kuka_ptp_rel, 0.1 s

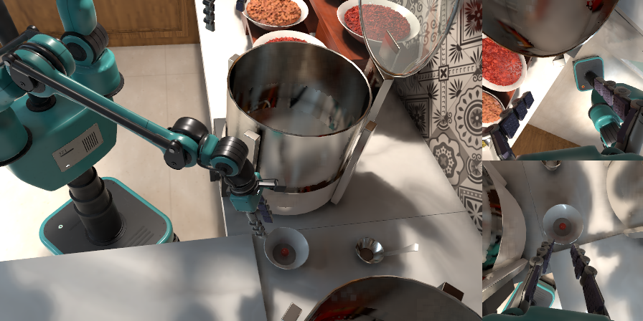R joints -18 56 110 0 66 0, 794 75 150, 38 13 -92, 31 -95 0, 36. L joints 25 3 81 0 90 -25, 434 365 445, 0 0 -100, 0 -100 0, 116. Torso joints 272. Camera 982 -353 986, -34 52 -78, 80 60 5

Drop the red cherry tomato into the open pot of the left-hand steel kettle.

R: PTP_REL {A1 0.00, A2 1.78, A3 -0.38, A4 0.00, A5 0.00, A6 0.00}
